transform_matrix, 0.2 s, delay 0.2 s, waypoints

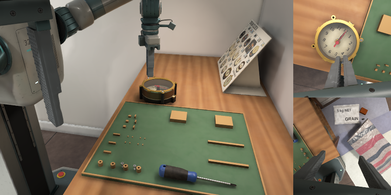R 428 -487 347, 0 0 -100, -58 -81 0, 92. L 446 229 126, 0 -1 -100, 41 -91 1, 8. Base. Camera 626 -665 508, -19 86 -48, 98 21 0
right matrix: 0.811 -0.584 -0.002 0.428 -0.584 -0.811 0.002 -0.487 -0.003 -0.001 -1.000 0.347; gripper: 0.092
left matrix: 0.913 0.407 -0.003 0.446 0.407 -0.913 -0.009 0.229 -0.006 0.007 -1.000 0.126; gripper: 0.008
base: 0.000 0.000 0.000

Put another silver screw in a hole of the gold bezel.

right matrix: 0.811 -0.584 -0.002 0.427 -0.584 -0.811 0.001 -0.487 -0.002 0.000 -1.000 0.348
left matrix: 0.687 0.727 -0.004 0.449 0.727 -0.687 -0.002 0.326 -0.004 -0.002 -1.000 0.112; gripper: 0.000
